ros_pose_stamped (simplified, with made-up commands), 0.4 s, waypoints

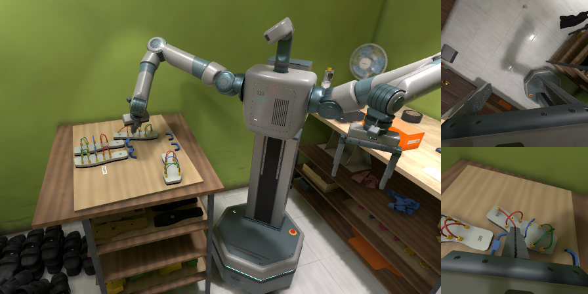R 209 -740 78, -34 -51 -79, -83 56 0, 2. L 472 380 319, 0 0 -100, 0 -100 0, 128. Base. Camera 1315 276 833, -79 -34 -51, -42 91 4
right_pose: {position: {x: 0.2089, y: -0.7404, z: 0.0780}, orientation: {x: 0.446, y: -0.834, z: 0.151, w: 0.287}}
right_gripper: {position: 0.0022}
left_pose: {position: {x: 0.4720, y: 0.3803, z: 0.3188}, orientation: {x: 1.000, y: 0.001, z: -0.001, w: 0.000}}
left_gripper: {position: 0.1280}
base: {forward: 0.0000, left: 0.0000, turn_left: 0.000}

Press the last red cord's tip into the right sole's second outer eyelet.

right_pose: {position: {x: 0.2087, y: -0.7411, z: 0.0628}, orientation: {x: 0.449, y: -0.837, z: 0.141, w: 0.279}}
right_gripper: {position: 0.0005}
left_pose: {position: {x: 0.4720, y: 0.3805, z: 0.3188}, orientation: {x: 1.000, y: 0.001, z: -0.001, w: 0.000}}
base: {forward: 0.0001, left: -0.0001, turn_left: 0.000}
